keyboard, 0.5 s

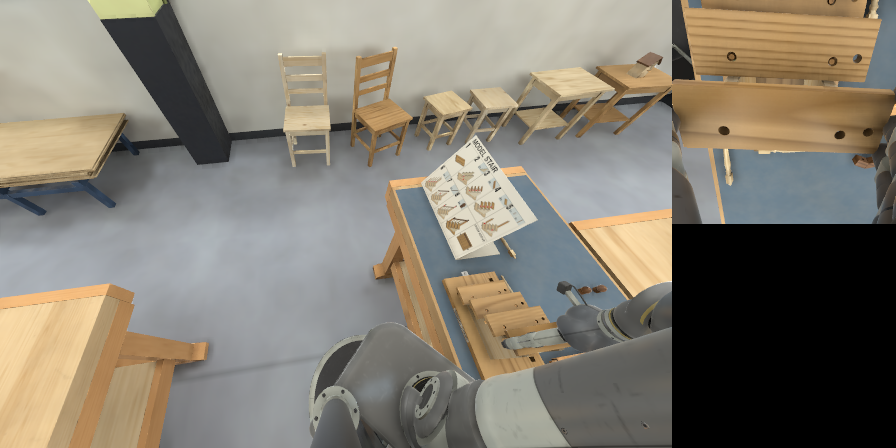R 543 661 74, 2 100 0, 99 -2 15, 152, tips 0 -99 172, 30 96 175, 0 96 175, -30 96 175. Base. Camera 867, 0 84 54, 100 0 0

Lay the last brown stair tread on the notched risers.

> a4 r6 w1 k1
